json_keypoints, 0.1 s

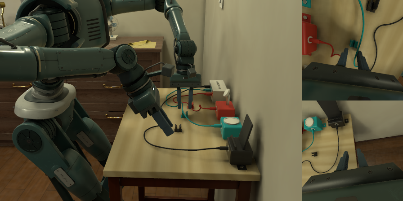R 362 -351 134, 52 3 -85, 5 -100 0, 26. L 427 21 35, -1 -17 -98, -100 3 0, 28. Base. Camera 359 -1059 496, -5 92 -38, 100 4 -2
{"right": {"points": [299.7, -353.9, 236.7, 361.3, -327.5, 134.5, 363.6, -373.8, 134.4]}, "left": {"points": [427.8, 42.5, 153.1, 403.1, 22.2, 34.9, 451.0, 20.7, 34.9]}, "base": [0.0, 0.0, 0.000]}

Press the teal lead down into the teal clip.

{"right": {"points": [299.7, -353.7, 236.7, 361.3, -327.3, 134.5, 363.5, -373.6, 134.4]}, "left": {"points": [416.9, 60.4, 171.1, 392.1, 26.0, 56.3, 439.9, 24.6, 56.4]}, "base": [-0.3, 0.0, 0.000]}
